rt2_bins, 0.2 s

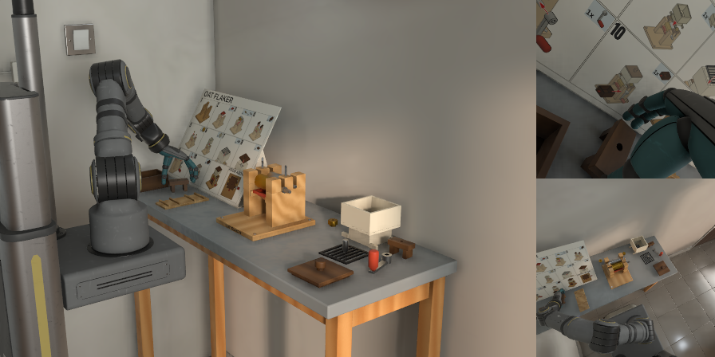R 395 365 35, 0 0 -100, 96 -28 0, 74, tips 13 -4 105, 18 82 105, 3 83 105. Base. Camera -492 -1412 610, 54 79 -28, 83 -56 -1

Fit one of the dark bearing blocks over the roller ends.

0 128 128 128 128 128 128 61 128 135 128 128 121 128 128 121 128 128 128 128
